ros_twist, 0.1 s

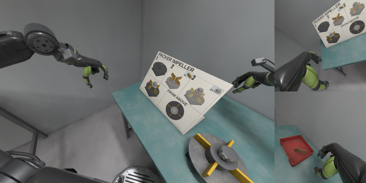R 569 -414 167, 18 17 -97, 92 -37 10, 35, tips 14 22 124, 24 72 125, 6 72 125, -10 40 66, -21 39 60. L 411 275 219, 0 0 -100, -89 45 0, 69, tips 16 -5 124, 24 -88 125, 6 -88 125, -10 -40 66, -21 -39 59. Base. Head 12 43. Camera 102 17 482, 72 15 -68, 21 -98 0

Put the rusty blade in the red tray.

right_twist: {linear: {x: -0.010, y: -0.003, z: 0.002}, angular: {x: 0.00, y: 0.00, z: 0.00}}
right_gripper: {position: 0.035}
right_thumb: {thumb_x: 0.000, thumb_y: 0.000, thumb_z: 0.000}
right_index: {index_x: 0.000, index_y: 0.000, index_z: 0.000}
right_middle: {middle_x: 0.000, middle_y: 0.000, middle_z: 0.000}
right_ring: {ring_x: 0.000, ring_y: 0.000, ring_z: 0.000}
right_little: {little_x: 0.000, little_y: 0.000, little_z: 0.000}
left_twist: {linear: {x: 0.000, y: 0.000, z: 0.000}, angular: {x: 0.00, y: 0.00, z: 0.00}}
left_gripper: {position: 0.069}
left_thumb: {thumb_x: 0.000, thumb_y: 0.000, thumb_z: 0.000}
left_index: {index_x: 0.000, index_y: 0.000, index_z: 0.000}
left_middle: {middle_x: 0.000, middle_y: 0.000, middle_z: 0.000}
left_ring: {ring_x: 0.000, ring_y: 0.000, ring_z: 0.000}
left_little: {little_x: 0.000, little_y: 0.000, little_z: 0.000}
cmd_vel: {linear: {x: 0.000, y: 0.000}, angular: {z: 0.00}}
head: {pan: 0.00, tilt: 0.00}
